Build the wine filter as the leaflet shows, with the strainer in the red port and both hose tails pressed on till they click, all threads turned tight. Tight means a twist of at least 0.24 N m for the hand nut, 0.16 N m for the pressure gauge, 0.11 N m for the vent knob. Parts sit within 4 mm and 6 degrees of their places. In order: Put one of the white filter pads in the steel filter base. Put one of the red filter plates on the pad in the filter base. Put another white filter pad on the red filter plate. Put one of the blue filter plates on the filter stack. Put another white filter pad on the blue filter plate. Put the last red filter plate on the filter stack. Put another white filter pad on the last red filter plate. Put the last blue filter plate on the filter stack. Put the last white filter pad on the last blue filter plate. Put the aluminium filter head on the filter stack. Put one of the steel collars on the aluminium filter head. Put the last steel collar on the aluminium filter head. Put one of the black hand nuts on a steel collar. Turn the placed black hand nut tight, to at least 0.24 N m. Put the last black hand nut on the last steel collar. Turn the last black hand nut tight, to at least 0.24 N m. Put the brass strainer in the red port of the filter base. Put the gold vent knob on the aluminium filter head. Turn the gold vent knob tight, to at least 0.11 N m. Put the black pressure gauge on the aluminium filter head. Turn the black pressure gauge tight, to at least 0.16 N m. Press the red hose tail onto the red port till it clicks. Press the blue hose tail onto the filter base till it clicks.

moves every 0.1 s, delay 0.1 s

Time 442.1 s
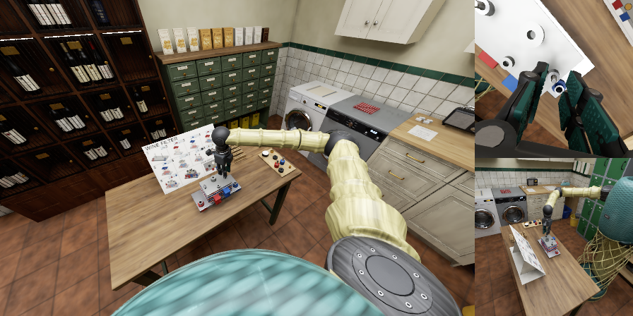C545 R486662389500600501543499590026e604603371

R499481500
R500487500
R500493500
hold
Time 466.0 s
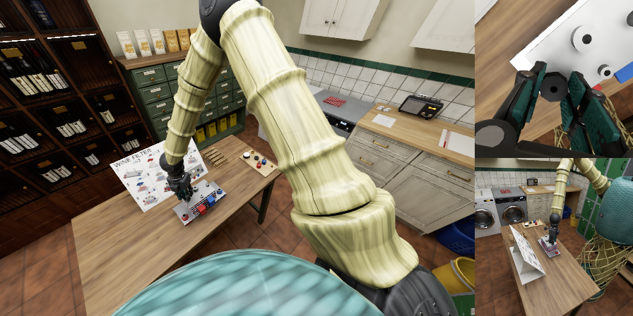C545 R441666354500600500595500469030e498503348

R500500500500524499500
hold
hold
R500500500500500499513
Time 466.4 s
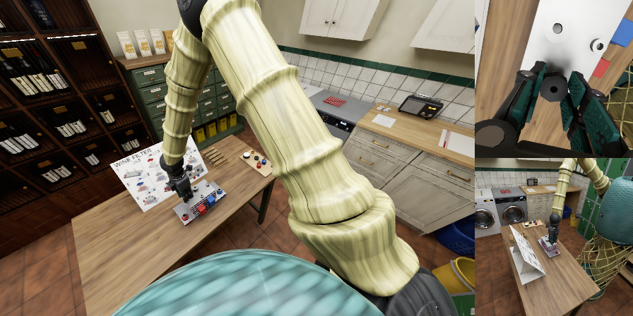C545 R441666354500600500574500433030e493501342

hold
hold
hold
R500500500500497500500
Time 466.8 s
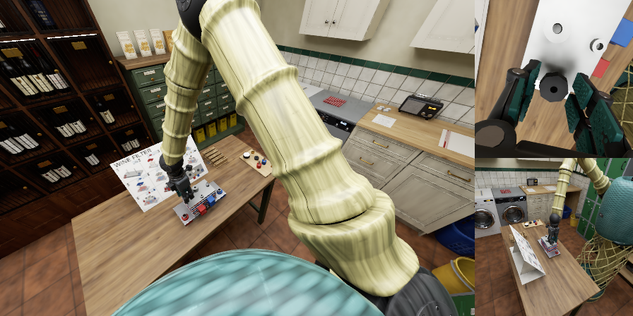C545 R441666354501600500574499433043e492501342

R500500499500478500500e509503509
R501500499500456500500
R501500500499445500500e528513527
R501500501499443500500
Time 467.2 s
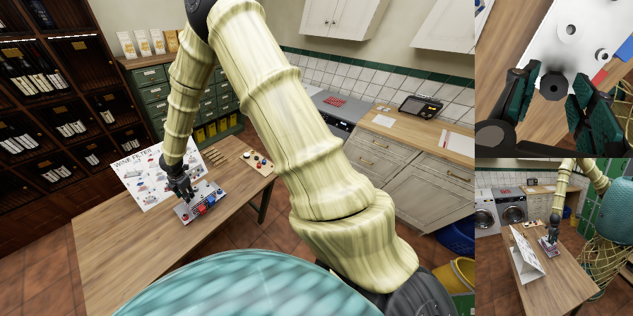C545 R441667354501600500592499460043e497503346

R500500500500443501500
R499500500500443501500
R500500499500443500500e527520524
R500500500500443500500
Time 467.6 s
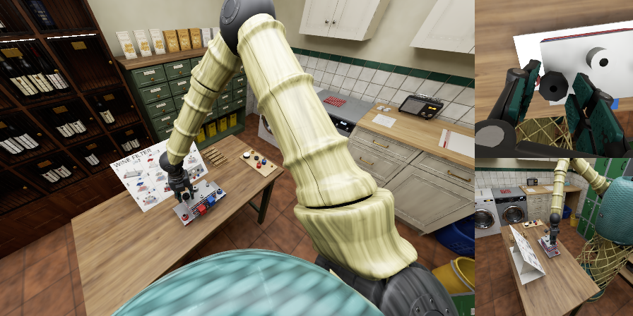C545 R441666354501600500590500543043e510510359

R500500500500444500500e522519519
R500500500500445500500
R499500499500445500500e518519515
R499500499499445500500e517517513
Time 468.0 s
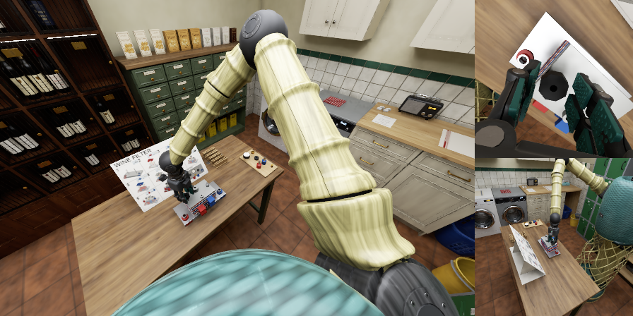C545 R441667354501600500528499596043e519519367

R500500500499446500500
R500500500500447501500
R500501499500448501500
R500500500500448500500e510512507
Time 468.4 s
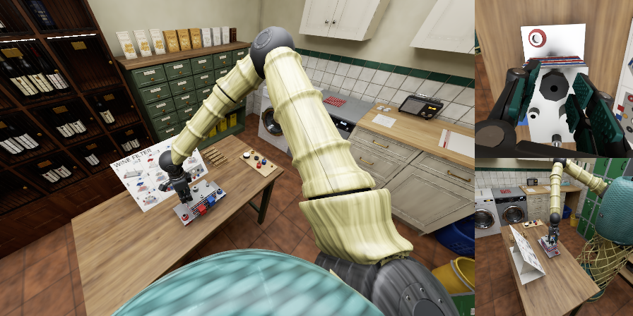C545 R441667354501600500450500586043e526526372

R500500500500448500500
R500500500500448500500
R500500500500448500500
R500500499500448500500
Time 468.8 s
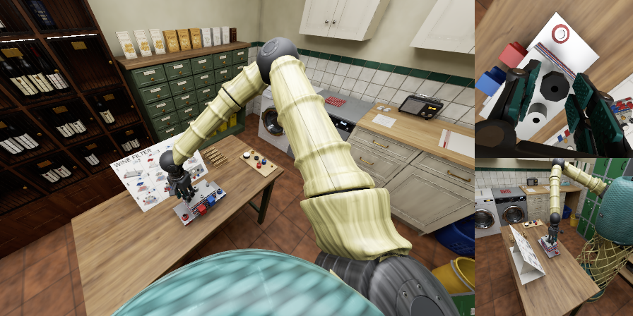C545 R441666354501600500404501527043e531532375

R500500500500448500500
R499500499500448500500e504507503
R500500499500448500481
R500500500500463500500
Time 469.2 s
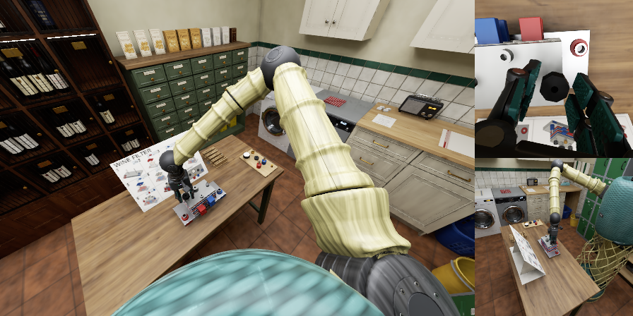C545 R441667354500600500413500451043e534536377

R500500500500484500500
hold
hold
hold
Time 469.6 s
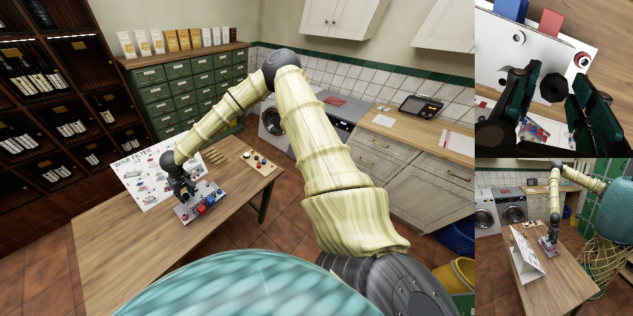C545 R441667354500600500434500425035e535538378

R500500500500501500500
R500500500500515500500e492488495
R500500500500535500500
R500500500500548500490
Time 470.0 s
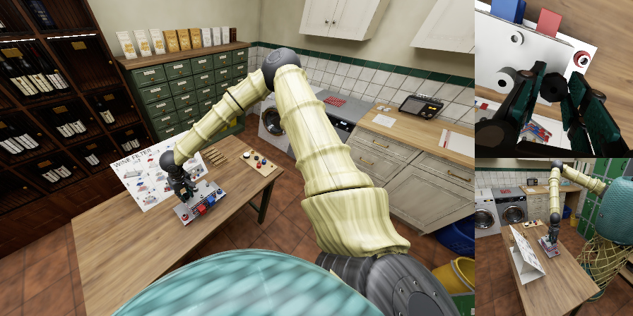C545 R441667354500600500427500431031e533536377

R500500500500552499500
R500500500500552499500e489486493
R500500500500553499500
R501500500501553499500
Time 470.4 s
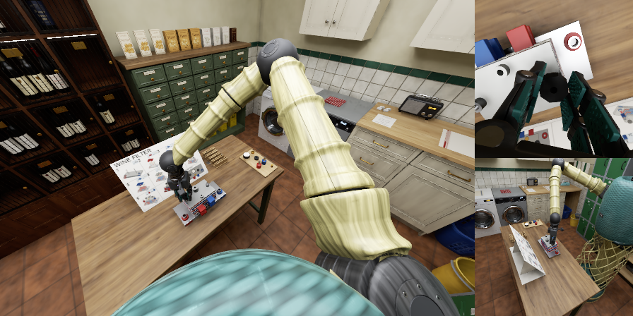C545 R441667354500600500400500498031e530531374

R501500500500554499500
R501500500500554499500e486484490
R501500500500554499500
R501500500500553499500
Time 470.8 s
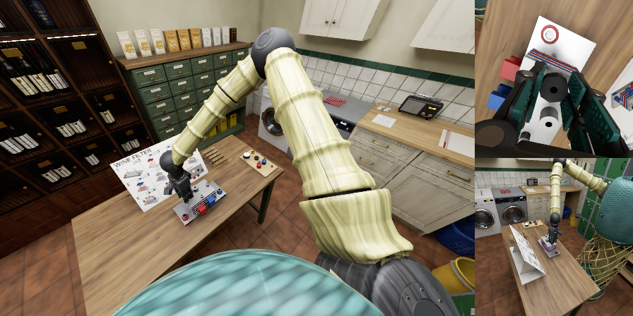C545 R441667354500600500429500570031e525525371

R501500500500554499500e481482486
R501500500500556499500
R501500499500557499500
R501500499499557499500e477481480
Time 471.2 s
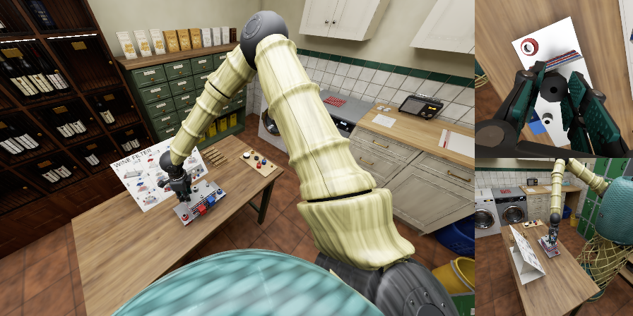C545 R441667354500600500502500600031e518517365

R501500499499556499500
R501500499500556499500
R501500499500556499500e471481475
R501500499500556499500
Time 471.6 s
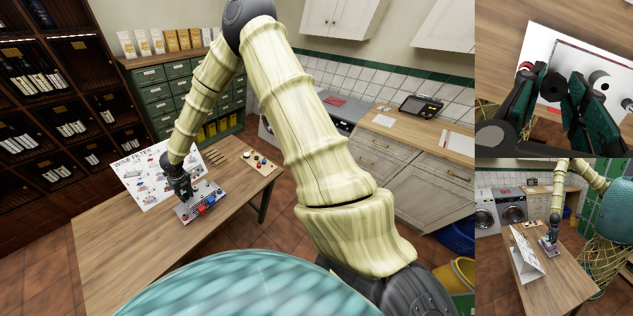C545 R441667354500600500576500565031e508509357

R501500499500557499500
R501500499500553499500e472487473
R501500499500533499500
hold
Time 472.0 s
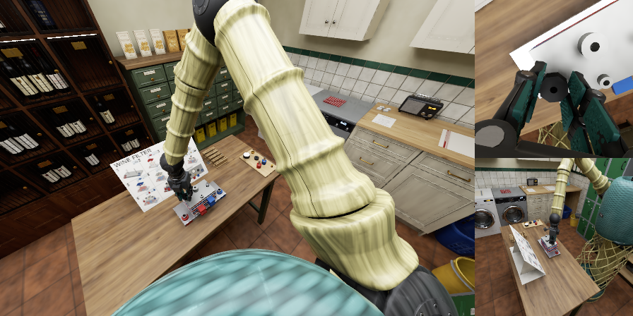C545 R441667354500600499599500489031e496502346

hold
hold
R500500499500500499513
hold
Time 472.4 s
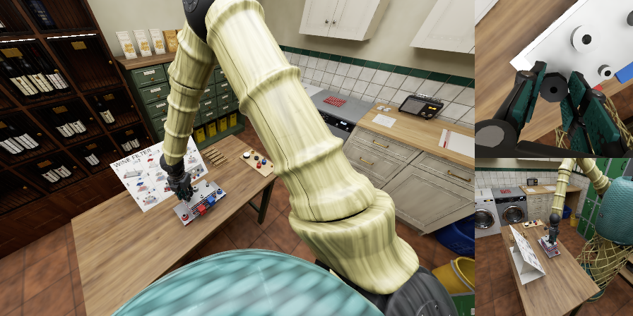C545 R441667354500600500598500479031e494502344

hold
hold
R500500500500486500500
R500500500500463500500e518508518
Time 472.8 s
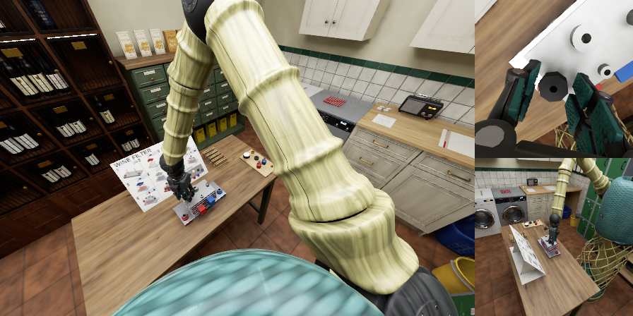C545 R441667354501600500598499478044e494502344

R501500500500447500500
R501500500500443500500e530517528
R500500500500442500500e530519527
R499499499500442500500e529520526
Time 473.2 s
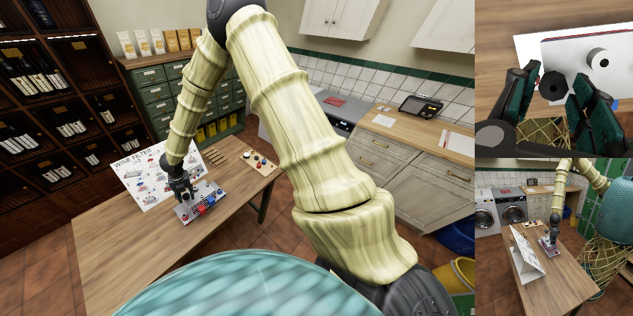C545 R441667354501600500589499545044e504507353

R499499499499442500500e527521524
R500501500499443500500
R500501500500444500500
R500500500500445501500e519518516
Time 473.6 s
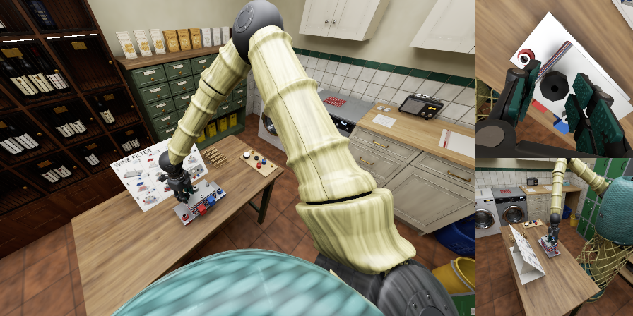C545 R441667354501600500524500597044e516516364

R500500499500445500500
R500500499500446500500
R500501500500447500500
R500500501500447500500e513514509
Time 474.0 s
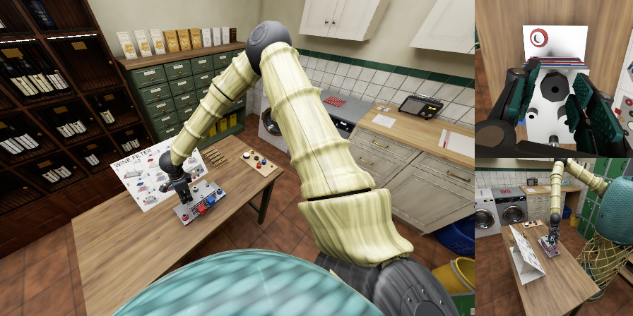C545 R441667354501600500446500584044e523524370

R500500500500447500500
R500499499500447500500
R500500499499447500500
R500500500499446500500e509511506
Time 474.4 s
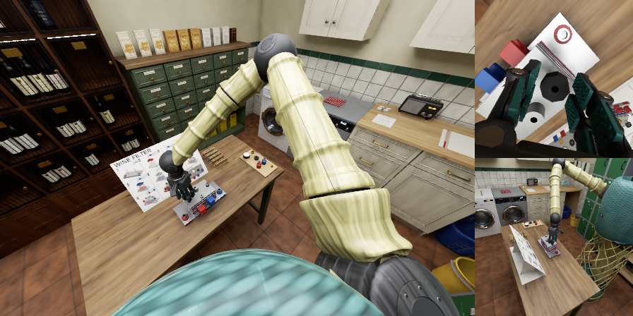C545 R441667354501600501402501520044e529530374

R499500500500447500500
R499500500500459500481
R500500499500480500500
hold
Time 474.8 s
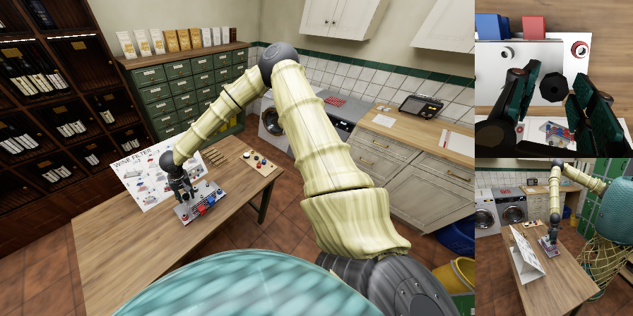C545 R441667354501600500414501450040e532534376

hold
R500500500500512500500e493489495
R500500500500533500500
R500500500500549500490e488483491
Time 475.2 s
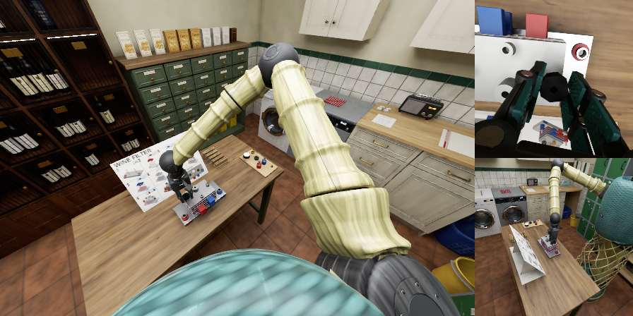C545 R441667354500600500413500451031e531533375

R501500500500554500500
R501500500500554500500
R501500500500554499500
R501500500500554499500
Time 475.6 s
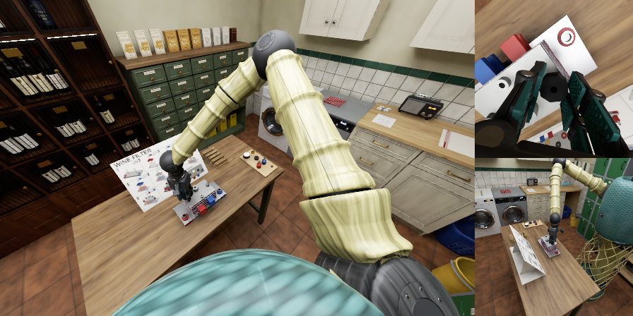C545 R441667354500600500403500524030e527527372

R501500500500554499500e483482487
R501500499500554499500
R501500499500555499500
R501500499500556499500
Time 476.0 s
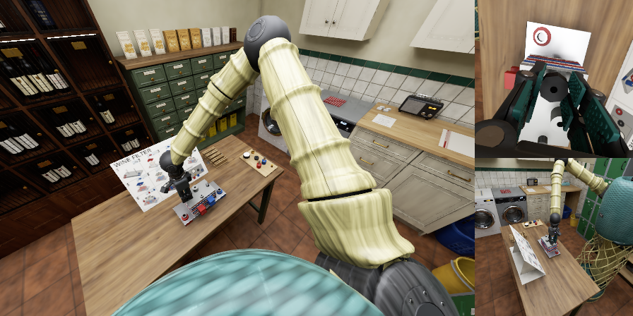C545 R441667354500600500450500586030e520519367

R501500499500557499500e476480481
R501500499500557499500e473479478
R501500499499556499500e472480476
R501500499499556499500
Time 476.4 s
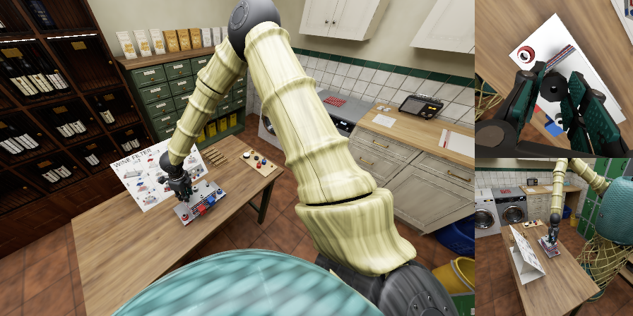C545 R441667354500600500531500595030e511511359

R501500499500557499500
R501500499500557499500
R501500499500556499500e472487473
R501500499500556499500
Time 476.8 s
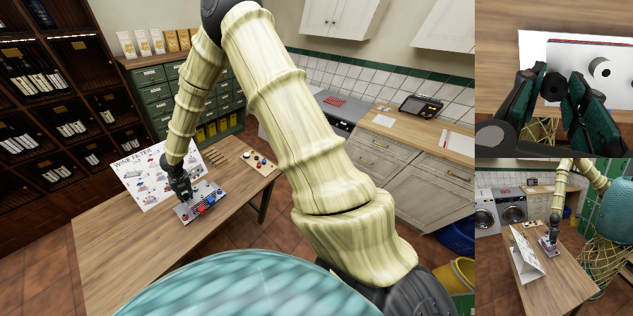C545 R441667354500600500591500541030e499504349

R501500499500556499500e472490473
R501500499500551499500
R501500499500531499500
R501500499500511499500
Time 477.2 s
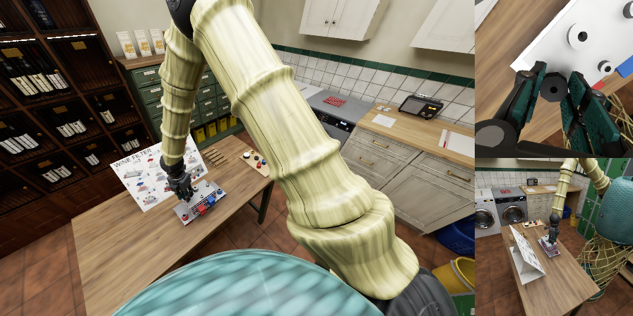C545 R441667354500600500593500462030e488500338

hold
hold
R500500499500499499513
hold
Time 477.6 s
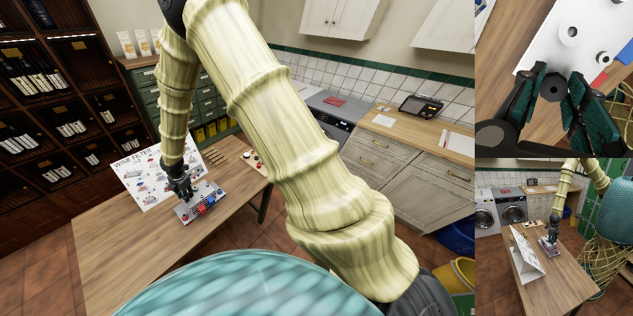C545 R441667354500600500588500453030e487499337

hold
R500500500
R500500500500495500500
R500500500500474500500e511503511
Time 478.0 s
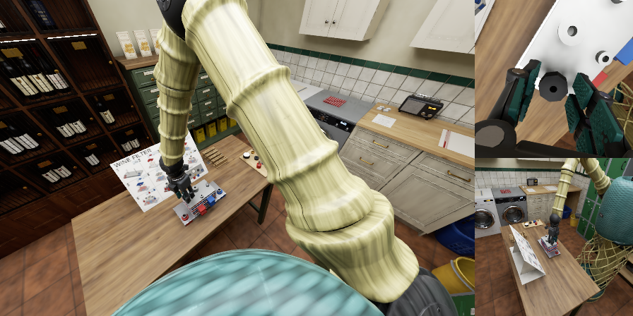C545 R441667354501600500589499454044e487500337

R500500499499453500500
R501500500499444500500e526509526
R501500501500443500500
R500500499500443501500
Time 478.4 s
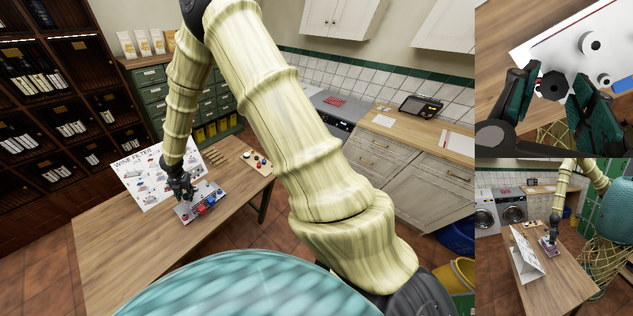C545 R441667354501600499600499509044e494502344

R499499499500443501500e531517529
R500500500500443500500
R500500500500442500500e528520526
R500500500500443500500
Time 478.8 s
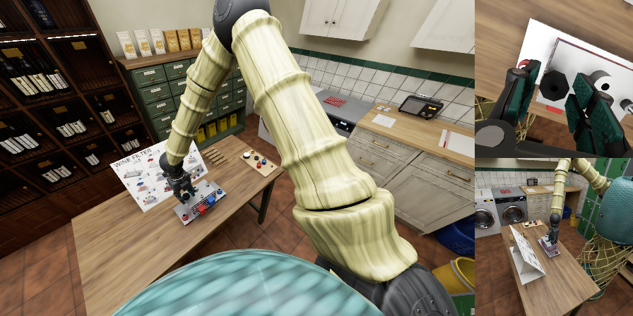C545 R441667354501600500558499582044e507509356

R500500500500443500500e525520521
R500500500500444500500
R500500500499446500500e520519516
R500501499499446500500
